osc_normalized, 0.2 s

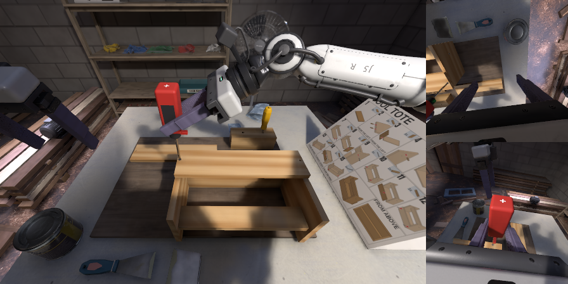R 455 99 310, 0 85 -53, 100 1 2, 42. L 409 324 291, 26 0 -96, 1 100 0, 112. Base. Head 0 43. Camera 150 -1 530, 73 0 -68, 0 -100 0

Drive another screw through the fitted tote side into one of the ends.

[0.004, 0.000, 0.004, 0.000, 0.000, 0.000, 0.50, 0.000, 0.000, 0.000, 0.000, 0.000, 0.000, -0.74, 0.000, 0.000, 0.000, 0.000, 0.000]
